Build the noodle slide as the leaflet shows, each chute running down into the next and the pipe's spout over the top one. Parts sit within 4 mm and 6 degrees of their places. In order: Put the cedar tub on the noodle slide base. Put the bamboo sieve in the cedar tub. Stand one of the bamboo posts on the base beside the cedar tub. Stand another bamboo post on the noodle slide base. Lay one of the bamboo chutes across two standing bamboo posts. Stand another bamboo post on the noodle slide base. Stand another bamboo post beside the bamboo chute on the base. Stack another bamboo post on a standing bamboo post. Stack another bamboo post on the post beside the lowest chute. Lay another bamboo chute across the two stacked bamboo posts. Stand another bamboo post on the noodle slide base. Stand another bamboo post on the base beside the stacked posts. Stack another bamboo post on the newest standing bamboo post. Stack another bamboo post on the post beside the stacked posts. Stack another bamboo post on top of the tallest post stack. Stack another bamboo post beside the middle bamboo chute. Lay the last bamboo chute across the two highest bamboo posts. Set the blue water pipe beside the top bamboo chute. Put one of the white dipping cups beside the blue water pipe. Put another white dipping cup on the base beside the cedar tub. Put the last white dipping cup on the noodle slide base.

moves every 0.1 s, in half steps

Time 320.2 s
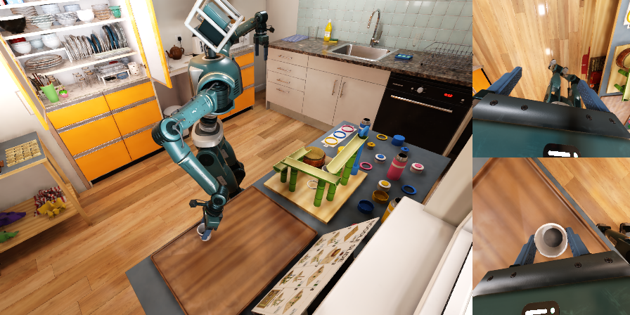C539 R448720395457590491478500598057e432609420 L532615635499600500536500407110e479593677

hold
R500476500
R502450502
R518434510498496500500e474464518
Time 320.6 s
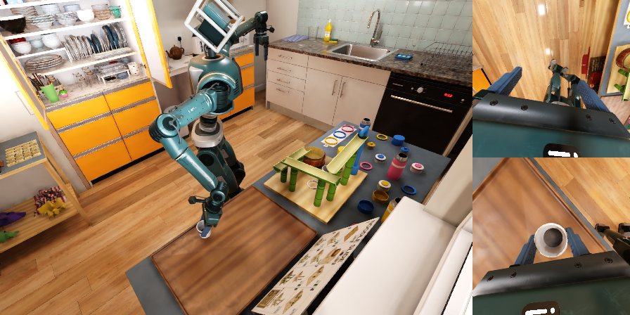C539 R448713396457590491478500598057e430606421 L532615635499600500536500407110e479593677

R540430518500490500500e482470514
R566440531500484500500e504482500
R586452539500480500500e524494486
R595458545500478500500e536502478
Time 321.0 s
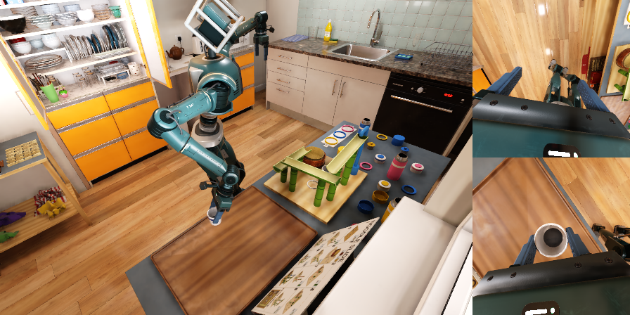C539 R461702401459590486468500595057e430602422 L532615635499600500536500407110e479593677

R597458545500478500500e544506475
R597460547500478500500e550512473
R597460545500478500500e554518473
R597460545500478500500
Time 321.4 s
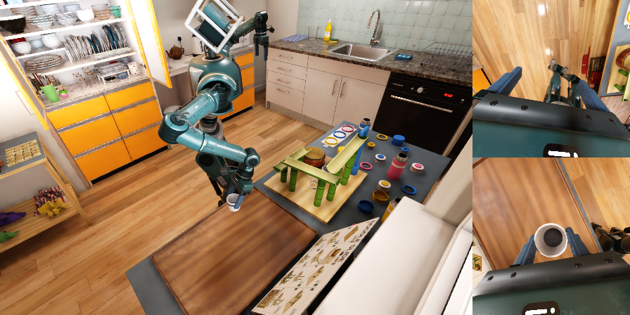C539 R484693412462590479452500588057e439604416 L532615635499600500536500407110e479593677

R597458545500478500500
R597458547500478500500
R597458547500478500500
R599458545500478500500
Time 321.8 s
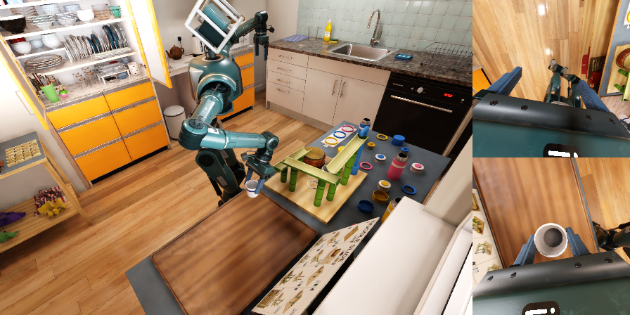C539 R504684422466590473438500579057e456607411 L532615635499600500536500407110e479594677

R597458545500478500500
R599460545500478500500
R599460545500478498500
R601460547500478494500e594500505
